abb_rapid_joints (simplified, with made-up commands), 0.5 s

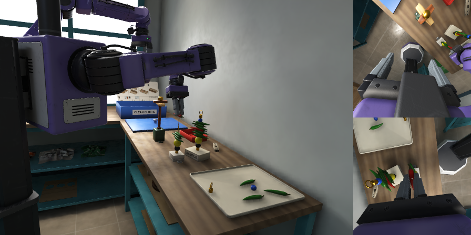R joints 102 29 76 86 -32 -133 45, 509 -172 225, -19 -32 -93, -86 51 0, 13. L joints 153 3 31 72 16 -103 61, 523 92 444, 0 0 -100, 0 -100 0, 94. Torso joints 767. Base. Camera -279 -709 426, 80 56 -23, 58 -81 6
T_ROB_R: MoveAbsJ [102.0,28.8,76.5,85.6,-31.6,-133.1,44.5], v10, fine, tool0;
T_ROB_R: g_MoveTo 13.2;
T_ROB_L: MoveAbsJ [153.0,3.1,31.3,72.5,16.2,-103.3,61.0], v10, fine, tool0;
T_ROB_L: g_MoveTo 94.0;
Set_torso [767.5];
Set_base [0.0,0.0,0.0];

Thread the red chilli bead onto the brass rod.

T_ROB_R: MoveAbsJ [100.8,28.8,76.5,85.7,-33.3,-132.0,43.9], v20, fine, tool0;
T_ROB_R: g_MoveTo 8.2;
T_ROB_L: MoveAbsJ [153.0,3.0,31.3,72.4,16.2,-103.3,61.0], v10, fine, tool0;
